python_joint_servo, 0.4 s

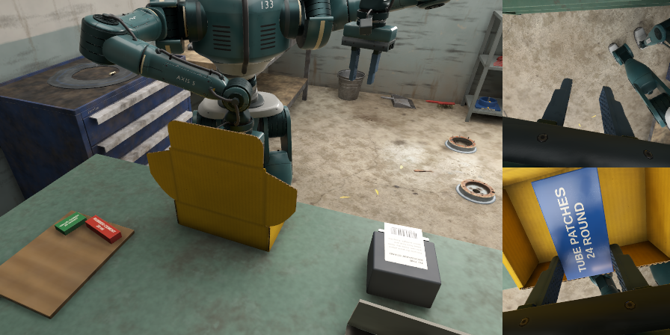R joints 95 20 -112 100 91 -70 108, 426 -49 111, 1 0 -100, -50 -87 0, 57. L joints 131 69 -111 128 112 -95 13, 326 269 312, 0 0 -100, -70 -71 0, 35. Torso joints 449. Base. Camera 1126 -103 592, -83 10 -55, 12 99 0
right.servo_j([1.658, 0.355, -1.948, 1.738, 1.588, -1.219, 1.891])
right.gripper.move(0.057)
left.servo_j([2.294, 1.202, -1.935, 2.240, 1.959, -1.666, 0.228])
left.gripper.move(0.035)
torso.move(0.449)
base.move(0.000, 0.000, 0.000)

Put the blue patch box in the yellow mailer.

right.servo_j([1.643, 0.350, -1.953, 1.723, 1.578, -1.211, 1.885])
right.gripper.move(0.047)
